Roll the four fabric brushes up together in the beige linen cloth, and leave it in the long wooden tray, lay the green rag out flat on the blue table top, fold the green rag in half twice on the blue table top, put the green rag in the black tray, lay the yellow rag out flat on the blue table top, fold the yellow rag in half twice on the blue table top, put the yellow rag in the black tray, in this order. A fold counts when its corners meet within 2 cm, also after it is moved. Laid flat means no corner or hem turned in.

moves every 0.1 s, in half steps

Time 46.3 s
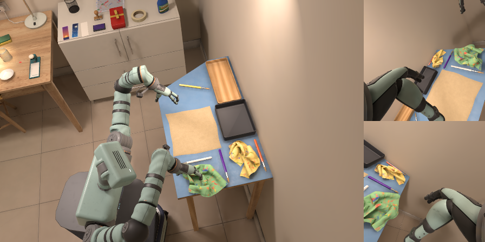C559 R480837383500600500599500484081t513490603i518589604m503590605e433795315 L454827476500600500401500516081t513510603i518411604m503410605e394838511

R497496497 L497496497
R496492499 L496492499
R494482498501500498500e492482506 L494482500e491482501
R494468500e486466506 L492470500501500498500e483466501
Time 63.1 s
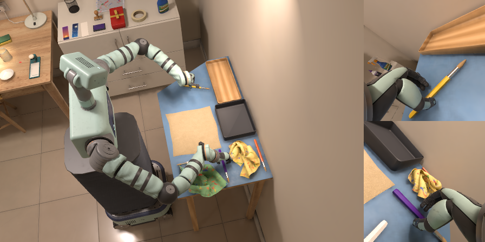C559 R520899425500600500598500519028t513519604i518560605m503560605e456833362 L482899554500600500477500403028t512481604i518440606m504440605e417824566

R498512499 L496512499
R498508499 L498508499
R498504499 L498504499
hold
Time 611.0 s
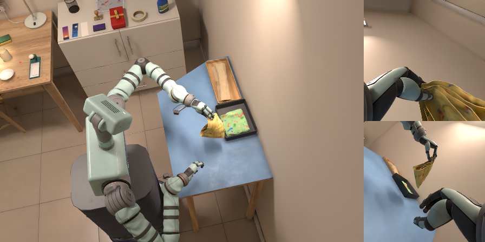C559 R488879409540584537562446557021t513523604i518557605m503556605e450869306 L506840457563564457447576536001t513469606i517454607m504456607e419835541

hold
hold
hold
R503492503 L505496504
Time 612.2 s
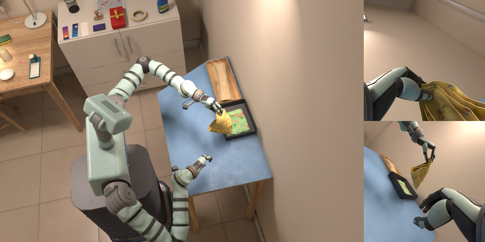C559 R498874414536587534564450559021t513523604i518557605m503556605e461863314 L517841464562565456447576537001t513469606i517454607m504456607e422831539

R528486517497500503500 L528500517501502498500
R528486517497500503500 L526502517
R528486517497500503500 L526502517
R528488517496500501500 L526502518500500500500
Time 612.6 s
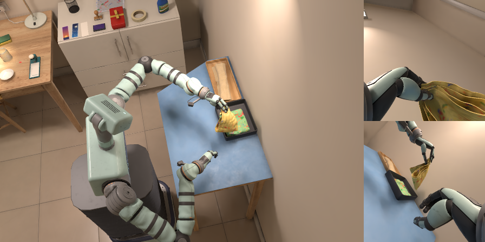C559 R506871419533589531566454560021t513523604i518557605m503556605e467860319 L525842468562564455448577538001t513469606i517454607m504456607e425829538

R526490517497500501500 L526502518
R526490517497500503500 L528502519500502500500
R528490517497500503500 L528506519
R528490517497500503500 L528508519
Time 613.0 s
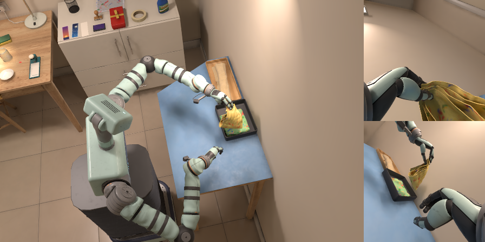C559 R512870423531591529567458561021t513523604i518557605m503556605e471857324 L531844473561564454449577539001t513469606i517454607m504456607e428827536

R526490518497500503500 L527508521
R528490519497500503500 L525512520500500500500
R528492519497500503500 L524514516500502500500
R526492518497500503500 L519514512
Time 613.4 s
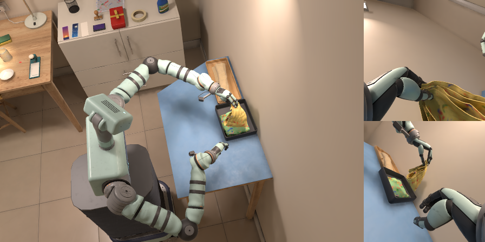C559 R519868427529592526568461562021t513523604i518557605m503556605e475854330 L538847478561564453449577539001t513469606i517454607m504456607e432827533

R525492520497500503500 L514518509
R523492520497500503500e516482528 L510522507
R522494517e513484525 L507522504
R517496512499502502500 L505518504
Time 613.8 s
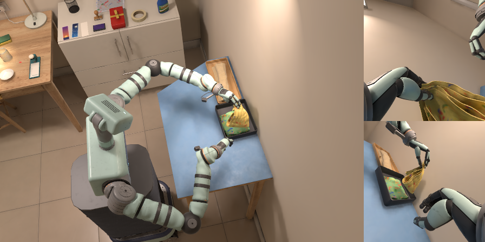C559 R525868432526594524569465563021t513523604i518557605m503556605e478851336 L541852480561564453449577539001t513469606i517454607m504456607e435830532

R512494508499502502500 L502514501
L499508497
hold
hold
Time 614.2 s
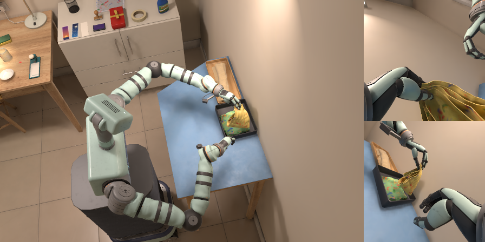C559 R527868433525594523570466563021t513523604i518557605m503556605e479850338 L541855480561564453449577539001t513469606i517454607m504456607e435832531

hold
hold
hold
hold
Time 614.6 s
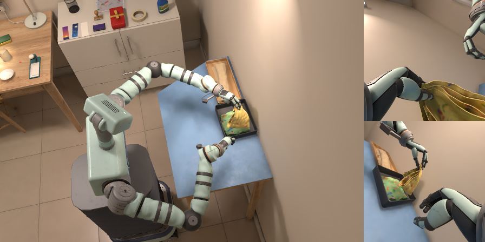C559 R527867433525594523570465563021t513523604i518557605m503556605e479850338 L541855480561564453449577539001t513469606i517454607m504456607e435832531

hold
hold
R499496497 L498494499
hold
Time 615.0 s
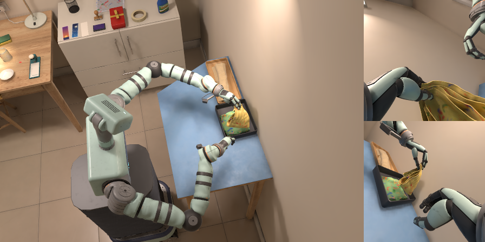C559 R527867433525594523570465563021t513523604i518557605m503556605e479850338 L541855480561564453449577539001t513469606i517454607m504456607e435831531

L497496497
R499498497 L497496497
hold
hold
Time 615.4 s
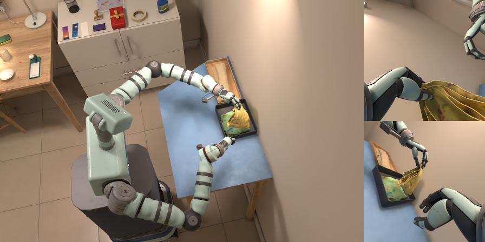C559 R527868433526594523570465563021t513523604i518557605m503556605e479850338 L541855480561564453449577539001t513469606i517454607m504456607e435831531

hold
L499502497
L499510497
L499514497
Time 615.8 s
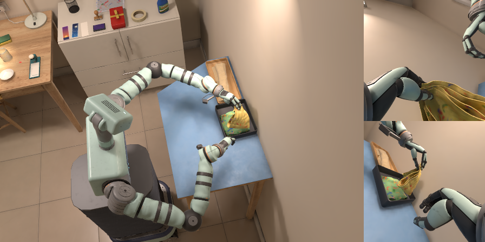C559 R527868433526594523570465563021t513523604i518557605m503556605e479850338 L541856480561564453449577539001t513469606i517454607m504456607e435832531

L499516496
L499520497501500503500
L498520499503500503500
L497518501506500506500
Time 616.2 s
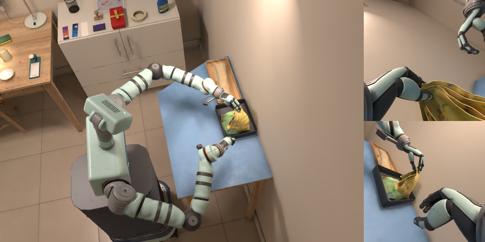C559 R527868433525594523570465563021t513523604i518557605m503556605e479850338 L542862480559566454447575540001t513469606i517454607m504456607e436835530

L494518505508500509500
L493516508507500511500
L493514510509500511500
L491514510509500511500
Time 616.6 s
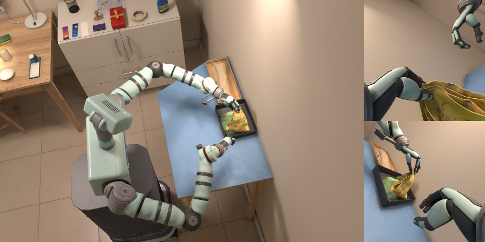C559 R527868433526594523570465563021t513523604i518557605m503556605e479850338 L541866482554574459442568545001t513469606i517454607m504456607e437830530

L489512509509500511500
L489510509508500509500
L489508509508500509500
L489506509506500508500
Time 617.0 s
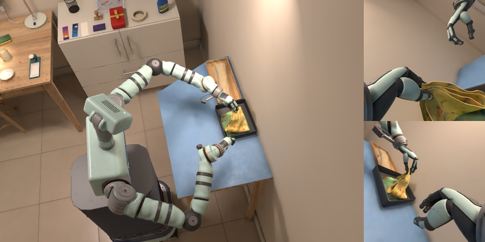C559 R527868433525594523570465563021t513523604i518557605m503556605e479850338 L538869485548579463437561548001t513469606i517454606m504456607e437826530

L492502506505500506500
L495500503
L496496499
hold
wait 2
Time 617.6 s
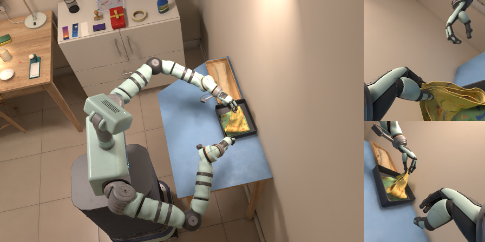C559 R527868433525594523570465563021t513523604i518557605m503556605e479850338 L538870485547581464436559549001t513469606i517454606m504456607e436824530

L496500501501500503500
L492504504503500503500
L489506507503500503500
L489508509503502503500
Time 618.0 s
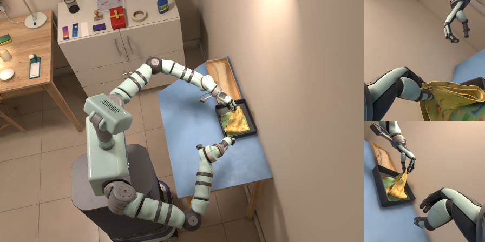C559 R527868433525594523570465563021t513523604i518557605m503556605e479850338 L536872487545582465435557550001t513469606i517454606m504456607e436823530

L488510511505502506500
L488510511505502506500
L489510509505502506500
L489512509
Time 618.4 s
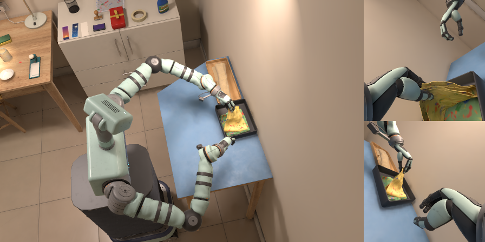C559 R527868433526594523570465563021t513523604i518557605m503556605e479850338 L534875490541585467433552553001t513469606i517454606m504456607e436822530

L489512509503500503500
L489512509505500504500
L489512509503502503500
L489512507503502505500
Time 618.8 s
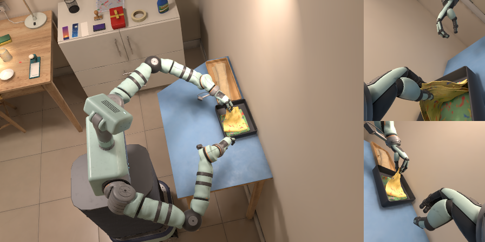C559 R527868433526594523570465563021t513523604i518557605m503556605e479850338 L532878492539587469433550555001t513469606i517455606m504456607e435822531

L489512507
L490510505
L492508504502502501500
L495504503
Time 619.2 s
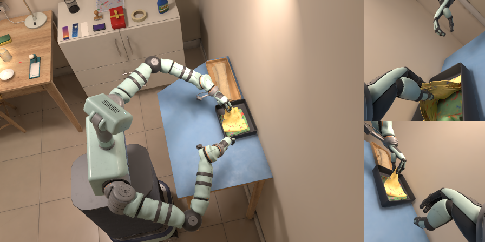C559 R527868433526594523570465563021t513523604i518557605m503556605e479850338 L531881494537588470432548556001t513469606i517455606m504456607e435823531

L496500501501500503500
hold
hold
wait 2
L498498499
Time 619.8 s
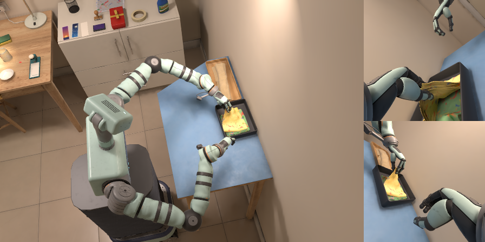C559 R527868433526594523570465563021t513523604i518557605m503556605e479850338 L530882494536588470432547556001t513469606i517455606m504456607e435822531

L496500501
L495504503
L495504503
L495506503
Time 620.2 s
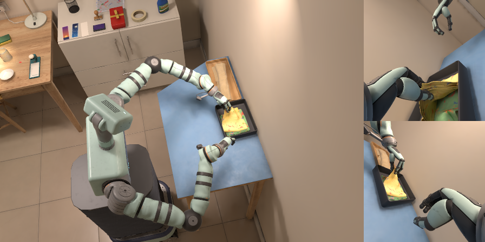C559 R527868433525594523570465563021t513523604i518557605m503556605e479850338 L530883495536588470432547556001t513469606i517455606m504456607e435823532

L494506505501500498500
L495506503
L495506503
L495508503
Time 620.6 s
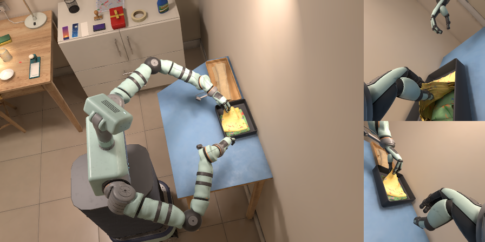C559 R527868433526594523570465563021t513523604i518557605m503556605e479850338 L529886496537588470432547556001t513469606i517455606m504456607e434825532

L495508503
L495508503
L496506501498500499500
L496506501
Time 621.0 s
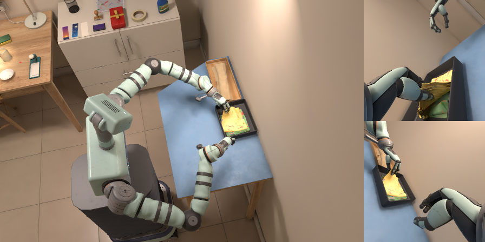C559 R527868433525594523570465563021t513523604i518557605m503556605e479850338 L529888497537588469432548556001t513469606i517455606m504456607e434827532

L496506501
L496504501501500498500
L496502499
hold
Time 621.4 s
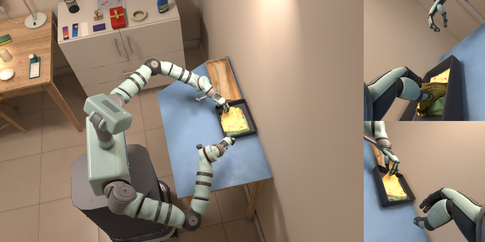C559 R527868433525594523570465563021t513523604i518557605m503556605e479850338 L528890497537588469432548556001t513469606i517455606m504456607e433829533

hold
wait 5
L499490496
L502480494
L503474490
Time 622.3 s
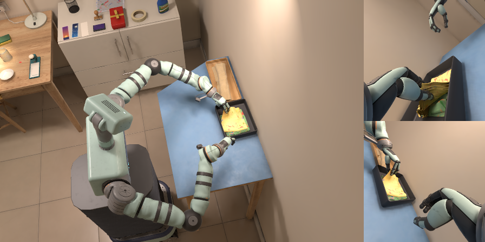C559 R527868433525594523570465563021t513523604i518557605m503556605e479850338 L529889497537588469433548556001t513469606i517455606m504456607e433828533

L506470487501500503500
L507468485503500505500
L509466484505500504500
L511468485505500504500
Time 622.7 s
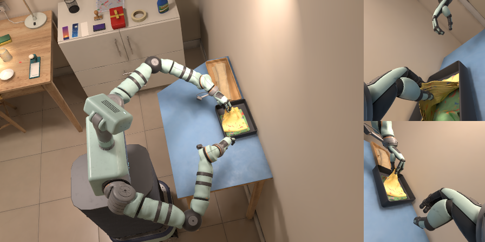C559 R527868433526594523570465563021t513523604i518557605m503556605e479850338 L530883495535589471431546556001t513469606i517455606m504456607e435822531

L511468485505500506500
L512466483506500508500
L514466481506500508500
L515468479508500509500
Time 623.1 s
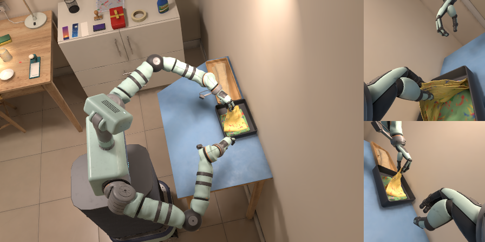C559 R527868433526594523570465563021t513523604i518557605m503556605e479850338 L534876491530592475429540559001t513469606i517455606m504456607e440814526

L517472480510500509500
L519480481510500509500
L520488483509500511500
L521494488509500511500
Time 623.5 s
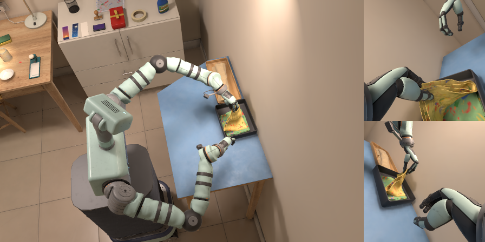C559 R527868433526594523570465563021t513523604i518557605m503556605e479850338 L538872488524595480427531561001t513469606i517455606m504456607e446808518

L520498490510500509500
L515498492508500507500
R496496499 L510498495506498506500
L506498495
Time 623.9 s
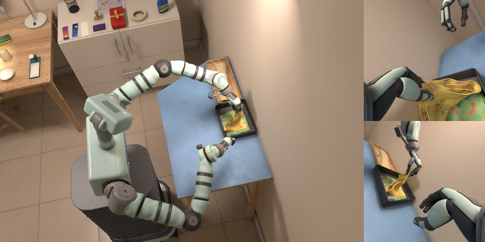C559 R527868433525594523570465563021t513523604i518557605m503556605e479850338 L542873486516598486425521562001t513470606i517455606m504456607e451807510

hold
L496496499
hold
hold
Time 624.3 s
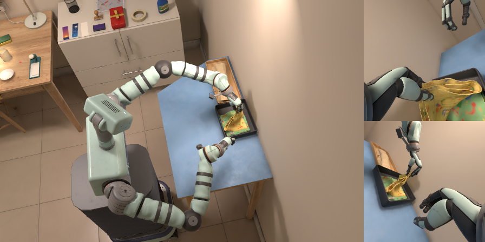C559 R527867433526594523570465563021t513523604i518557605m503556605e479850338 L543873486516598487424521562001t513470606i517455606m504456607e451807509

L496498499
L496500501
L496504505
L496506507
